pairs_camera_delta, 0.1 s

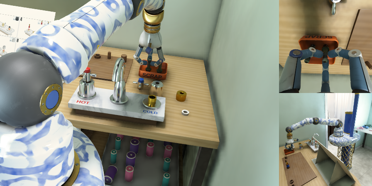R 38 -116 1110, -5 76 64, -79 -42 44, 15, tips 0 -16 131, 14 8 132, -13 8 132. Base. Camera 1372, 10 -85 -52

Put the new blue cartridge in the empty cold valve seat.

position x=+0 y=+0 z=+0 grip=+12 thumb thumb_x=+0 thumb_y=-6 thumb_z=+0 index index_x=+5 index_y=+3 index_z=+1 middle middle_x=-6 middle_y=+3 middle_z=+0 | base forward=+0 left=+0 turn_left=+0.0
